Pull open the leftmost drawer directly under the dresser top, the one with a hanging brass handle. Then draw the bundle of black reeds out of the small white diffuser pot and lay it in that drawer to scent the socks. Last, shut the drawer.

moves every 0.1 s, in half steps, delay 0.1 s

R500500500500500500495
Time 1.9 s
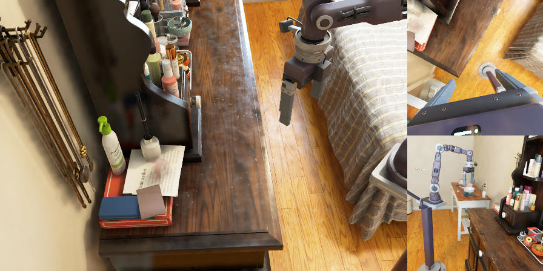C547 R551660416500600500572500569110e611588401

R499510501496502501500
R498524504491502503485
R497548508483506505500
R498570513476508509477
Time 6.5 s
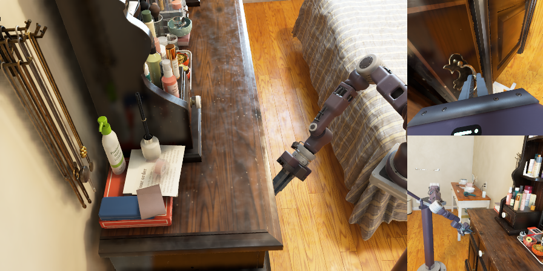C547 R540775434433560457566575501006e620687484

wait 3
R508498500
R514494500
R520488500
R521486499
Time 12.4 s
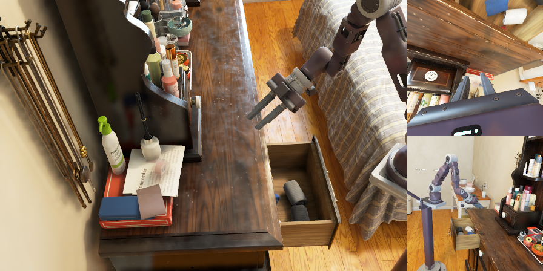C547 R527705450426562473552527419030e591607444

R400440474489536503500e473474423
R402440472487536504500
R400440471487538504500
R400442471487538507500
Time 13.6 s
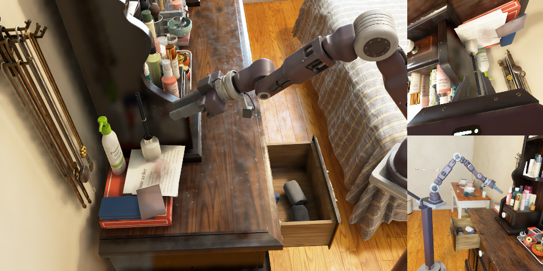C547 R472674435416552517482502402030e575603403

hold
hold
R500500500
hold
R493502501
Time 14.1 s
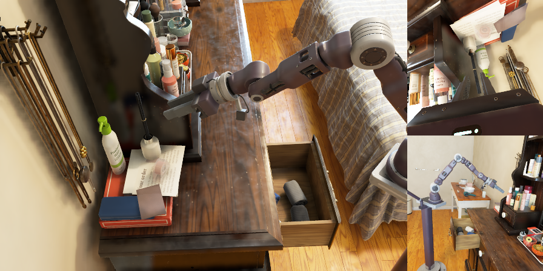C547 R469673435416552519478500402030e572605399

R479504507500502500500
R460504510500504500500
R445504514501504501500
R440506516501504501500
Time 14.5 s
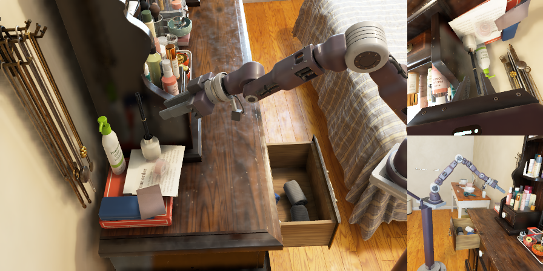C547 R465673436417552520477500403030e569608399

R445506514
R453504512500502500500
R460502510
R464502512
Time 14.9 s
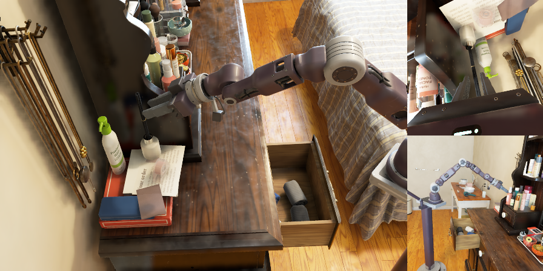C547 R454675438417552522475500403030e561615400

R467502509
R476502507
hold
hold
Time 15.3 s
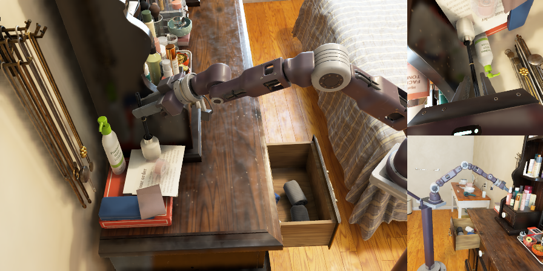C547 R448675440417552522474500403030e557620402

hold
R500498500500500500479
hold
hold
hold
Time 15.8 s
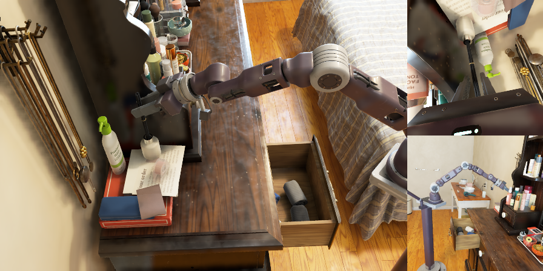C547 R448675440417552522474500403030e557620402

hold
hold
R500500500500500500497
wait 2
R500484500
R500466500
R500448500
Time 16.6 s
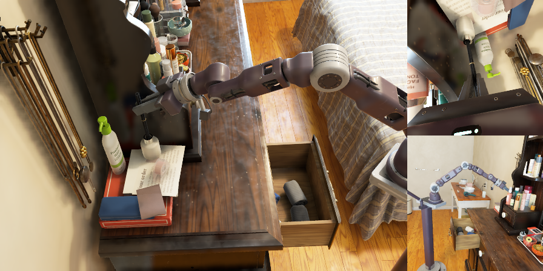C547 R448674440417552522474500403011e557620402

R500438500
R500430500
R500432500
R500440500
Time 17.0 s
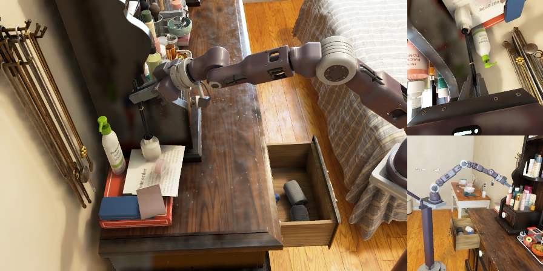C547 R448662441417552522474500403011e560617404

R500456500
R500474500
hold
hold
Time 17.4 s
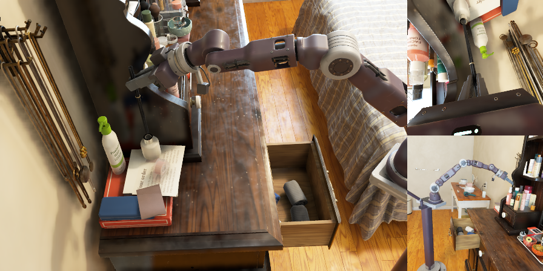C547 R448653440417552522474500403011e562615405

hold
R514500495490502498500
R531500489479504495500
R550504486469506491500
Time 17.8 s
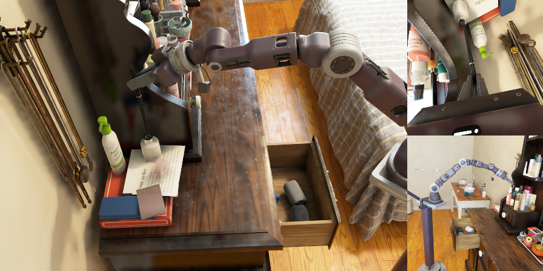C547 R449653440418553521474496404011e563614405

R558512486465508489500
R564522489462508486500
R567532492461508485500
R572540495461508485500
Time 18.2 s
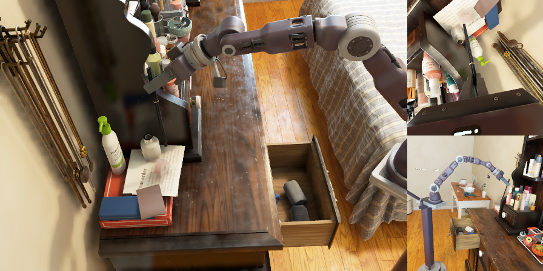C547 R461656438423563511467476409011e570608409

R574548499461508485500
R576554502461508485500
R578560503461510482500
R579564505461510482500
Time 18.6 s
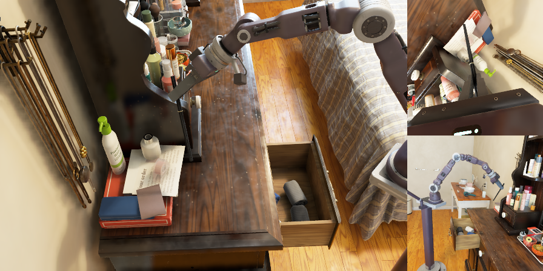C547 R476665437430571497459457420011e578603416

R579566505461510482500
R582570508462510481500
R583574509464510479500
R586578509464510479500
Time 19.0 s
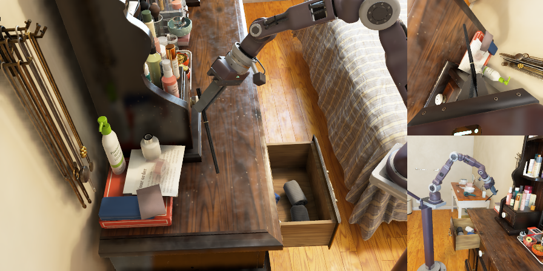C547 R491678439438577483448444436011e583602424

R589580509465510478500
R590580511467512477500
R593582511468512475500
R593582511469512474500
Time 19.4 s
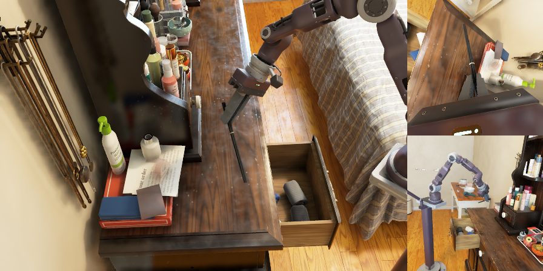C547 R509694441447579469435439455011e586604434

R593584511472512471500
R592584512474512470500
R593586511475512468500
R592586512480512467500
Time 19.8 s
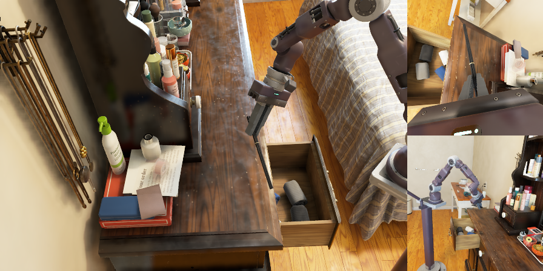C547 R527710443459581458421446472011e587610444

R593588511482512464500
R589586512485512461500
R587588510487514460500
R582588510491514459500
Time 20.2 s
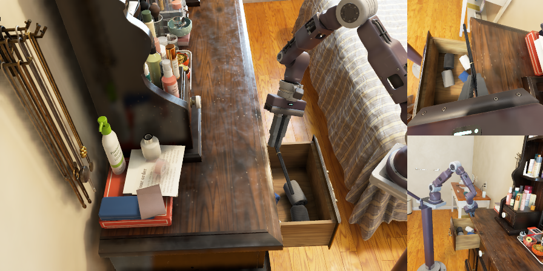C547 R545728446476583450408464486011e584619453

R575588509495512460500
R566588509498510460500
R556590507498510463500
R538592505499508473500
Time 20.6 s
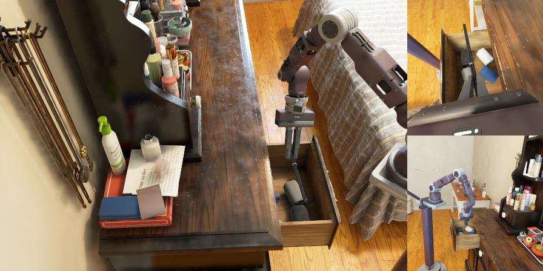C547 R560746447494585448401490495011e577631458

R520592503502504484500
R508590503502502493500
R501584501
R500568500
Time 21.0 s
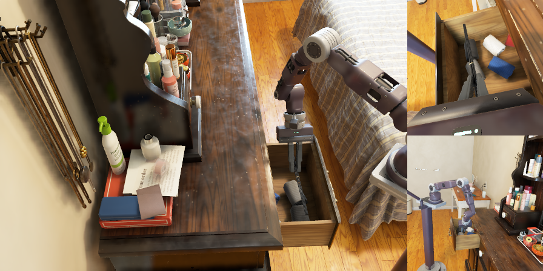C547 R564764448501585448400500498011e571647462

R499550501
R500536500
R500528500
hold
